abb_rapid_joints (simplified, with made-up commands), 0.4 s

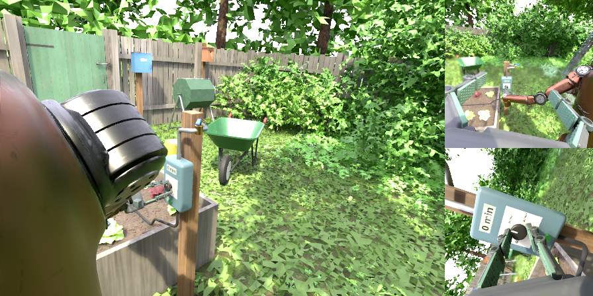R joints 50 9 54 38 58 64 162, 630 -684 730, -1 -100 0, -55 0 -84, 37. L joints 75 51 -20 82 138 -78 126, 628 64 1278, -17 -97 -16, -96 20 -18, 138. Torso joints 328. Camera -201 -142 1258, 65 -69 -32, -70 -71 8
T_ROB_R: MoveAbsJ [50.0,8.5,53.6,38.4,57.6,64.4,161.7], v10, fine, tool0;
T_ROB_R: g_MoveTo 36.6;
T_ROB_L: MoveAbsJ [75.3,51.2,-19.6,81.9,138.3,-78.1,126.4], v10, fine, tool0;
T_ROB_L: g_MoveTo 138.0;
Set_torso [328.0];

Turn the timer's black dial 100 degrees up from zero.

T_ROB_R: MoveAbsJ [50.0,8.5,53.6,38.3,57.7,64.4,161.7], v10, fine, tool0;
T_ROB_R: g_MoveTo 51.8;
